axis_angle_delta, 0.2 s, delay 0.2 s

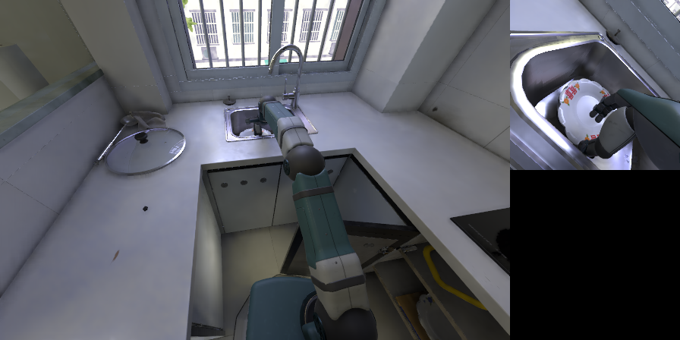R 764 235 745, -11 -3 -99, 95 29 -11, 46, tips 15 17 125, 24 77 125, 6 77 125. Base. Head 6 46. Camera 20 181 1273, 69 7 -72, 10 -100 0

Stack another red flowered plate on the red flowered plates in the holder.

position: 0.0 -0.1 -0.9; rotation: -0.13 0.99 -0.02 0.5; gripper: 4.5; thumb: 0.0 0.0 0.0; index: 0.0 0.0 0.0
base: 0.0 0.0 0.0
head: -0.1 0.0
